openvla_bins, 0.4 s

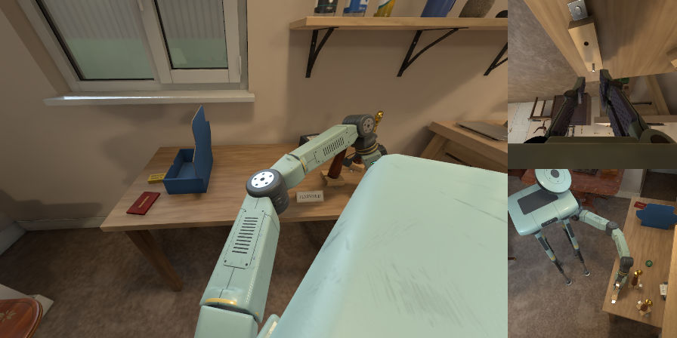R 465 39 631, 57 71 41, 18 -59 78, 24. Base. Camera 1272, 0 -79 -61

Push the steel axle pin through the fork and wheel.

137 133 131 127 128 131 51 128 128 128
